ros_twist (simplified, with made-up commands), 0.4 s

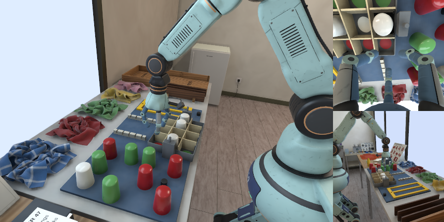R 444 -55 916, 0 0 -100, 58 81 -1, 52, tips 0 -34 147, 29 17 146, -29 17 147. Base. Camera 265 562 1331, 20 -86 -47, -96 -26 8

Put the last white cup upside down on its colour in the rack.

twist: {linear: {x: 0.125, y: 0.204, z: 0.001}, angular: {x: 0.00, y: 0.00, z: 0.00}}
gripper: {position: 0.052}
thumb: {thumb_x: 0.000, thumb_y: 0.000, thumb_z: 0.000}
index: {index_x: 0.000, index_y: 0.000, index_z: 0.000}
middle: {middle_x: 0.000, middle_y: 0.000, middle_z: 0.000}
cmd_vel: {linear: {x: 0.000, y: 0.000}, angular: {z: 0.000}}
